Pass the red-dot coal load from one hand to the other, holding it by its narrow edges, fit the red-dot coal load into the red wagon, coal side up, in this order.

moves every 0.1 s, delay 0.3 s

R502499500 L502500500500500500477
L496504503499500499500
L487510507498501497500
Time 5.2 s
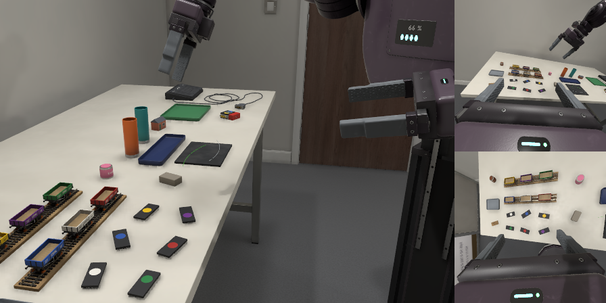C521 R470539452466591474507530595110e519475539 L536538387408520534532487594110e655569383

L476518512496502494500
L468525516494502491500
L465529518494503490500e461505493
L464530519494503491500e459504497
L464530519493503491500e460501497
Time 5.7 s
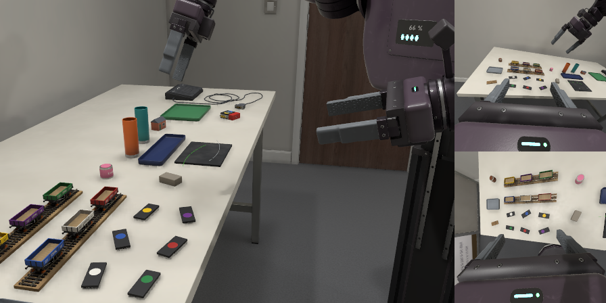C521 R470539452466591474507530595110e519476539 L526546392411530535533490594087e645570379

L465529518493503490500e459498497
L465529518494502490500e459496498
L464530519494502490500e460495499
L464530518493503490500e459492500
R501499500 L464530518493503490500e460490501
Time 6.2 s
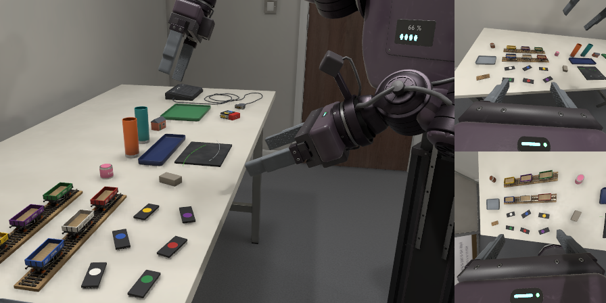C521 R470539452466591474507530595110e519475539 L505562402421550535537494593087e623570378

L466530517494502491500e462488502
L467531517494502491500e463486503
L468533516495502492500e464484504
L471534515495502492500e465481498
L477532511496502494500e470481495
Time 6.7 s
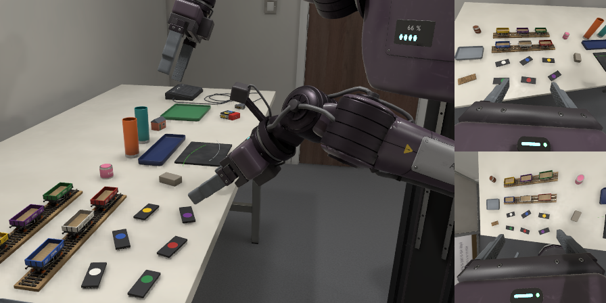C521 R470539452466591474507530595110e519475539 L485580412434568531541498591087e602565379

L484529507497501496500e478484497
L492523504e487489497
L498515501e493494495
L501508500500500500500e497497497
Le497498499
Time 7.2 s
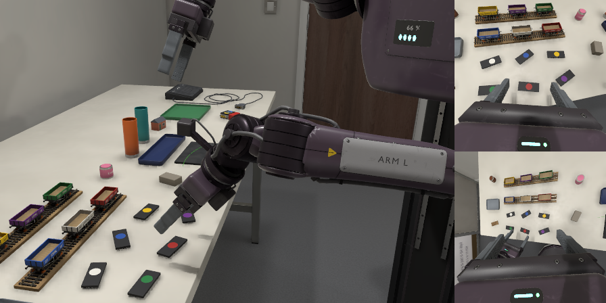C521 R470539452466591474507530595110e519475539 L473597418442576528544500590087e588556377

hold
hold
hold
hold
hold
L502499500
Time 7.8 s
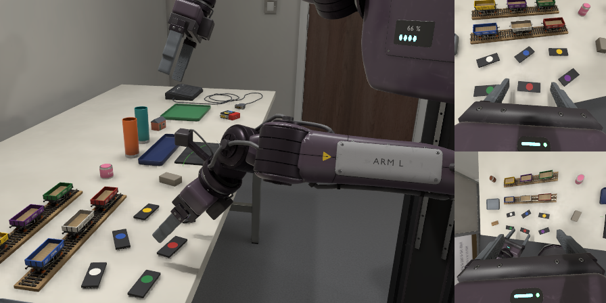C521 R470539452466591474507530595110e519476539 L473599418442577528544500590087e588556376

L503499500
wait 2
L501500501500500500487
L499508501
L497516502
L497518502
L498516502e493493498
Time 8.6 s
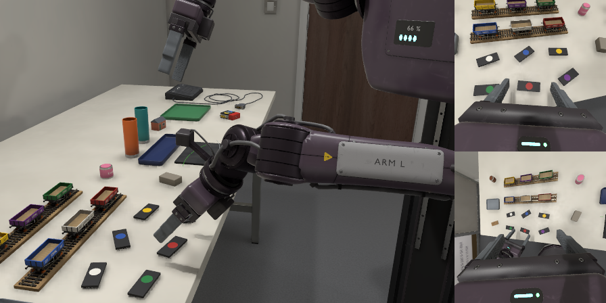C521 R470539452466591474507530595110e519476539 L473600418442577528544500590087e588556376

L499512501
L500507499
L502503500
L502500500500501500500
hold
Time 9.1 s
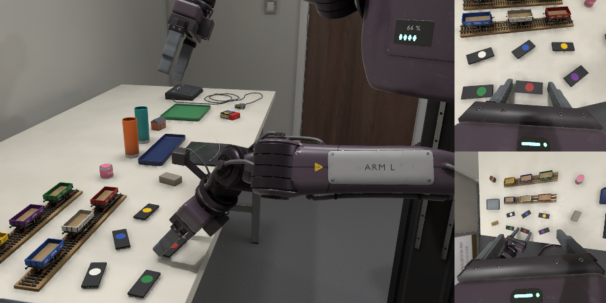C521 R470539452466591474507530595110e519475539 L471609418442577528544500590074e586554376

hold
L502499500500500500478
hold
hold
L501499500
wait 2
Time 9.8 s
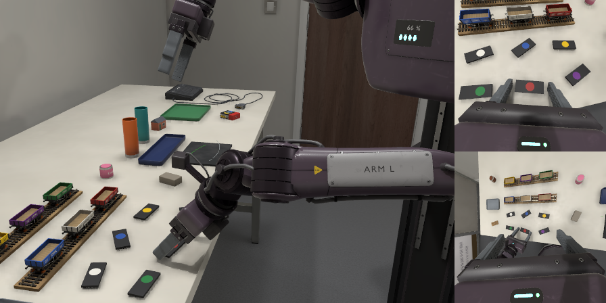C521 R470539452466591474507530595110e519475539 L471609418443577529545500590074e586554376

hold
hold
R499499494497497499460 L501485500500500501500
R497498488493495497460 L501471499501500503500
R494497483489493496460 L498461495504500508500
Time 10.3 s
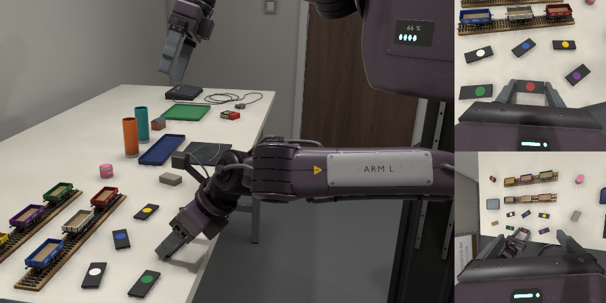C521 R470539452466591474507530595110e519475539 L471609418443577529545500590061e585554376

R493497479487490495500 L496457491507501513500
R493496477486489494460 L496460489509501516500e518508488
R492496477485489494460 L496466489509501518500e519510492
R492496478485490495473 L496470489509501518500e517508493
R493496479486490494500 L496471489509501517500e514506495
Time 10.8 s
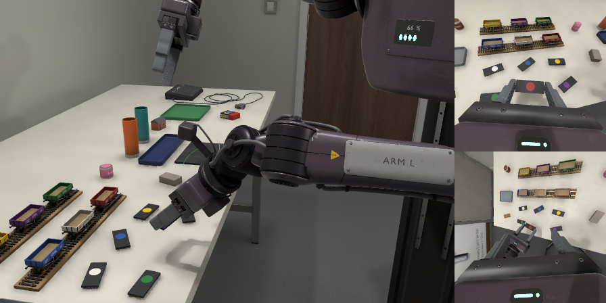C521 R466538442480586452496548588073e518478540 L469590415431563535545500589061e591556370

R493496479486489494500 L496471489509501517500e512506497
R492496478486489494500 L496471488509501518500e510505499
R492496479486490494500 L497470488508501518500e508504500
R493496479486490495500 L498470488508501517500
R494495480485490495500 L498470488509501517500e502499495
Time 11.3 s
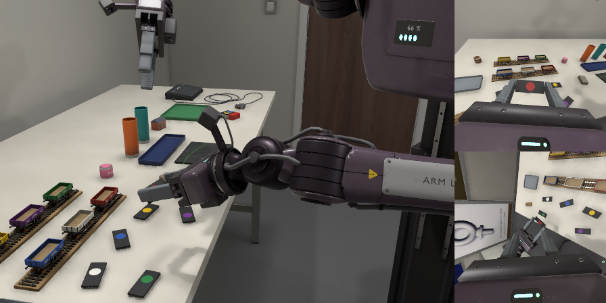C521 R460536429504568427486573567046e511484537 L466572408415527545547500588061e600560367

R493494480485490494500 L498471488509501518500e499497494
R492494480486490494500 L498470488509501518500
R493495480486490494500 L499470488509501517500
R493495480486490494500 L499470488509501517500
R493495481486489494500 L500471487508501517500
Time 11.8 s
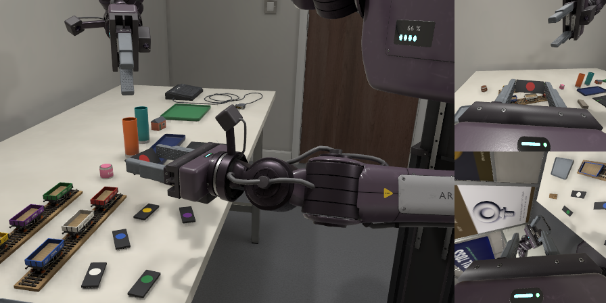C521 R456534419524547415485588545046e501493530 L464558402413494549549501587061e602560365

R494494481486489494500 L500470487508501517500
R495494480486490494500 L500470487509501517500e484492503
R498494479486490495500 L500470487509501517500
R503494478487491495500 L501472488508501516500
R511495478490492496500 L502476489507500514500
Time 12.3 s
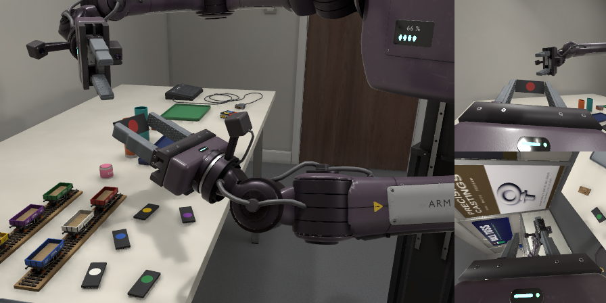C521 R451532408546519413490598516046e488506515 L463542395421459546550503587061e597558367

R518497479492494497500 L502480491506500512500
R518498485 L502485494504500509500
R515499492 L502490497503501505500
R509499497499500500500
L502497500500500501500
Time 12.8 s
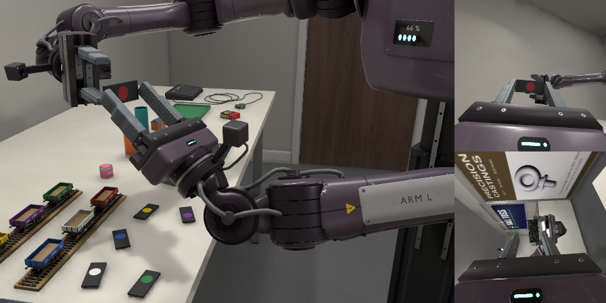C521 R456530397558501418496600498046e484513503 L463530389435436541550505587061e589554370

R502499500500500500500
hold
hold
hold
hold
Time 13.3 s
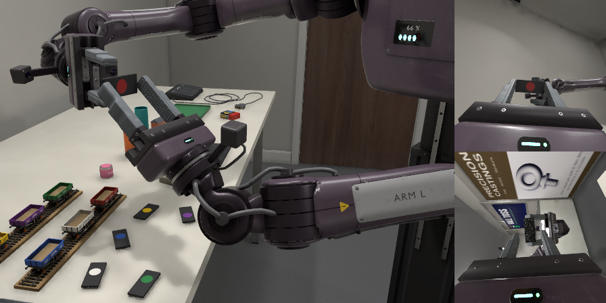C521 R457530396558500418496600497046e484514504 L463529389436434540550505586061e588553371

hold
R504498500
R505498500
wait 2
R503498500500500500492
R508498498
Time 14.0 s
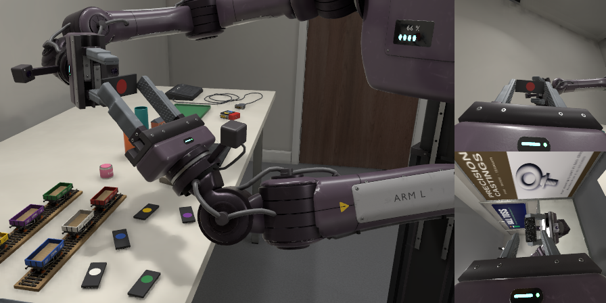C521 R458530396558500418496600497046e484514504 L463529389436434540550505586061e588554371

R513499495499500499500
R515500494
R514499495499500499500
R510498497
R507499498
hold
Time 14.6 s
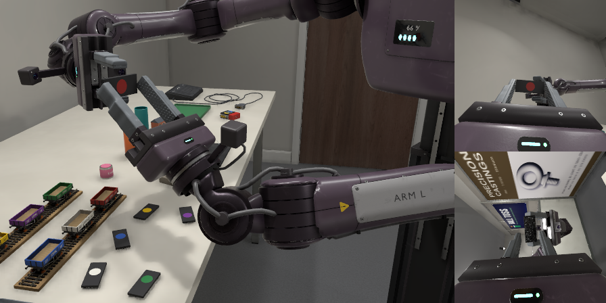C521 R462530394558499418497600497038e486517506 L463529389436434540550505586061e588553371

R503500500
R503499500500500500479
hold
hold
hold
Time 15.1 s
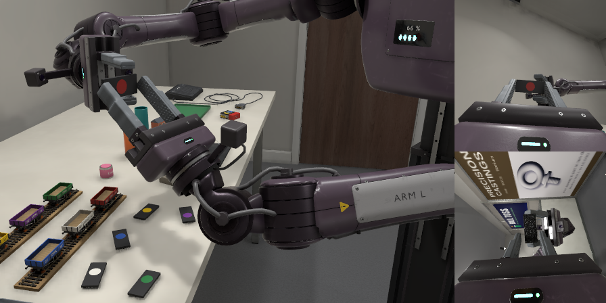C521 R464530393558498418498600496038e486518506 L463529389436434540550505586061e588553371

hold
hold
hold
hold
L502500500500500500514
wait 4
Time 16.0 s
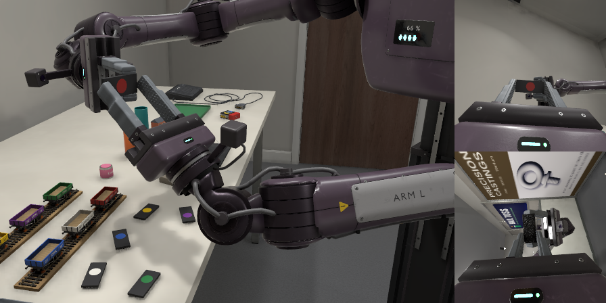C521 R464530393558499418497600497026e486518506 L463529389437434540550505586061e588553371

hold
hold
hold
R497501505501500501500 L507500497
R489503512502500503500 L515503493
R486507518504498507500 L523503488
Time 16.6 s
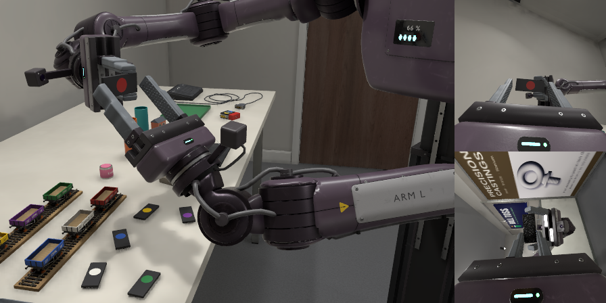C521 R464530393558498418498600496026e486518506 L463529389436434540550505586075e588553371

R490513523506496512500 L530499483
R494517526508496515500 L531496482
R496519526508496516500 L527494485
R495519526509496517500 L520492489
R494519526509495517500 L512494493
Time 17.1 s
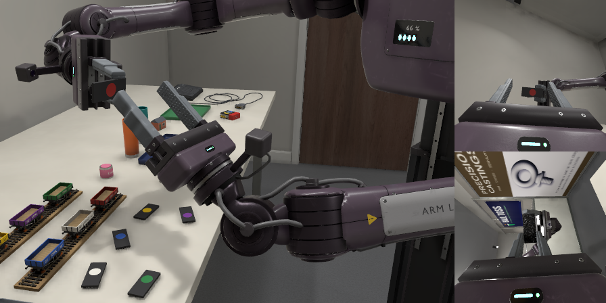C521 R458535401560512421484599503026e484506506 L473530383436434540550504587075e600559366

R494519526509495516500 L507496496
R495519525509495516500
R495519526509495517500
R495519526509495516500
R494519526509495516500
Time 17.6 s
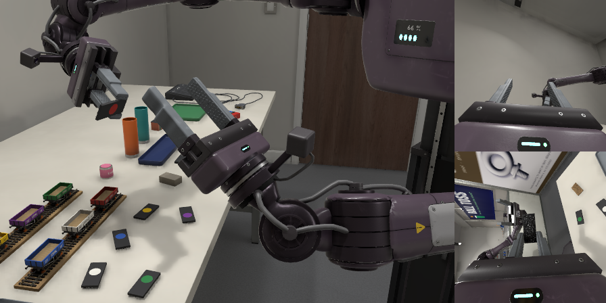C521 R454546416557542430455588515026e483494504 L480528378436434540550504586075e606561364

R493518525509495516500
R493518525509496516500
R493518526509496516500
R493518527509495516500
R492517526509495516500
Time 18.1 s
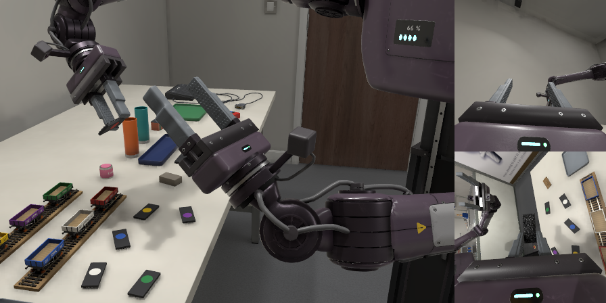C521 R449558432544571445427564523026e484491507 L480528378436434540550505586075e606561364

R492517526509496516500
R492516526508496517500
R492516526508496517500
R491516527509496516500
R491516526509496516500
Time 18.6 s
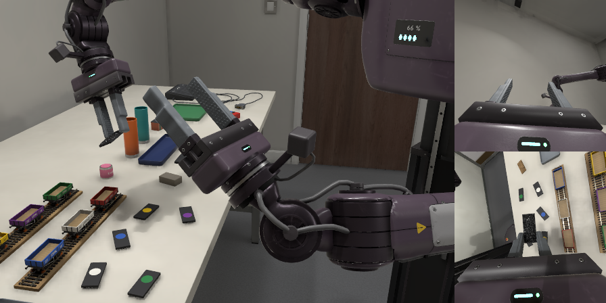C521 R444567445526588460411537525026e489493516 L480528378436434540550505586075e606561364

R491516525508496516500
R491519526508495516500
R491522526508496516500
R493526523507497514500
R495528517506497510500
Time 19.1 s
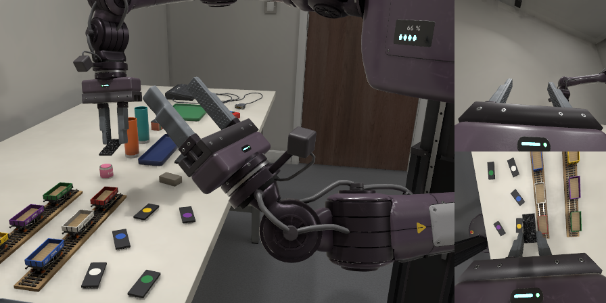C521 R438578461497597477402501519026e495499525 L480528378436434540550505586075e606561364

R497525510504498506500
R499518504
R501510501500500501500
hold
hold
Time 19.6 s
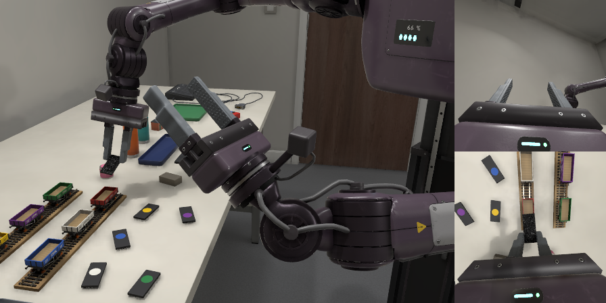C521 R435591469482597486402484514026e498501528 L480528378436434540550505586075e606560364

hold
hold
hold
hold
hold
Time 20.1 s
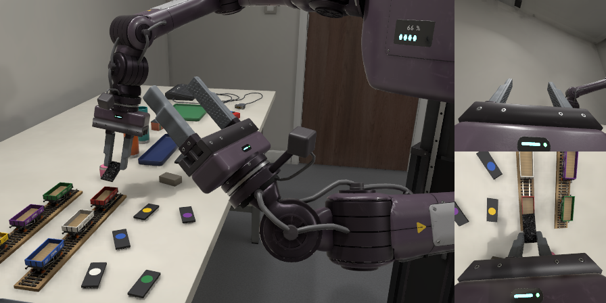C521 R435593469482597486402484514026e498501528 L480528378436434540550505586075e606561364

hold
hold
R501499499
R500499499
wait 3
R499503491
R496508482501501501500
R495510480
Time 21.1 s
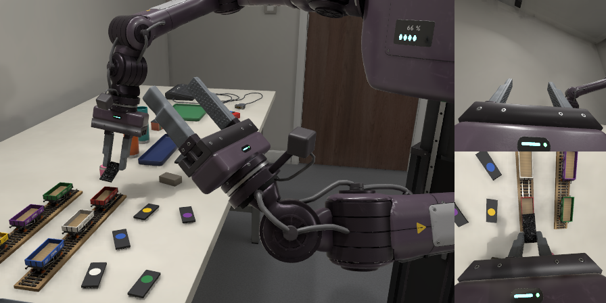C521 R434593469482597486402484514026e498501528 L480528378436434540550505586075e606561364

R497509485501500500500e485497482
R500508492e491501488 Le499498497
R501505497
R502502498
R502500497499501500500
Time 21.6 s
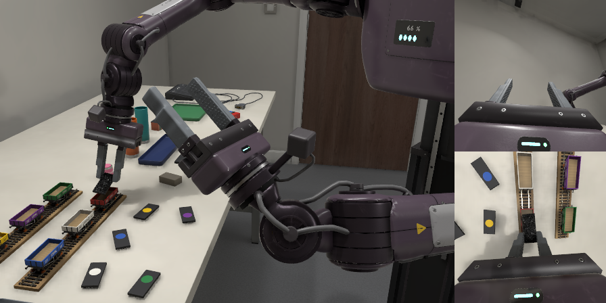C521 R432598461481597488402483514026e491499519 L480528378436434540550504586075e606561363

R502501498498502495500
R501503499496502490500
R500503499496503490500
R501502500496503492500
R501500499498501495500
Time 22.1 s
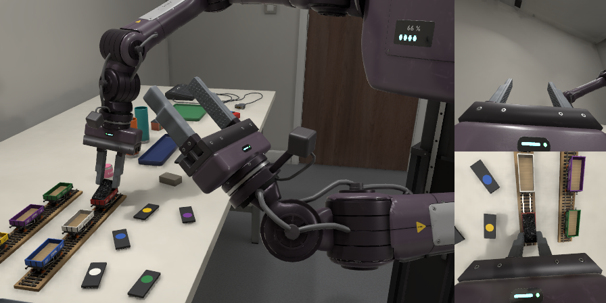C521 R432600460486598485402489517026e489499517 L480528378436434540550505586075e606560363

hold
R502499500500500500500
hold
hold
hold
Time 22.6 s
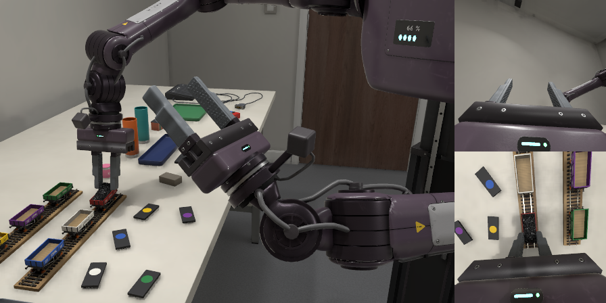C521 R432601460496598482402500520026e487499514 L480528378436434540550505586075e606560363

R501499500500500500512
hold
hold
hold
hold
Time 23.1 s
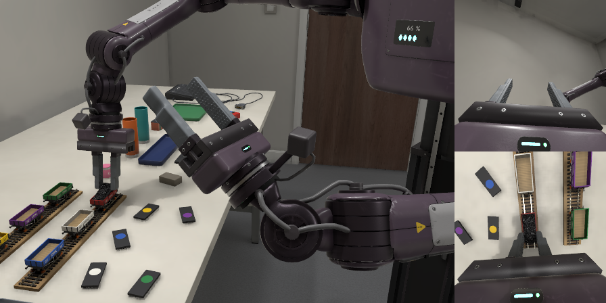C521 R432601460496598482402500520031e487499514 L480528378436434540550505586075e606560363

hold
R502493500
R502483500
R502473501500500501522
R502466503
R503466504
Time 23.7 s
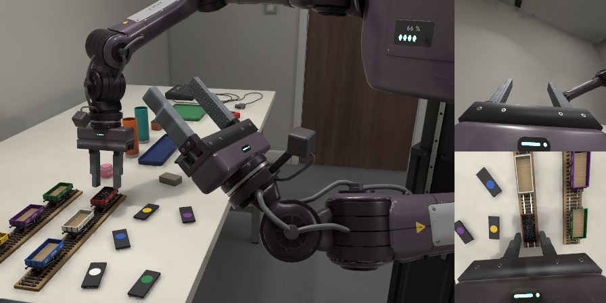C521 R432598460496598481402500520038e488498515 L480528378436434540550505586075e606560363

R502470504
R502477503
R502485502
R502492501
R501496501
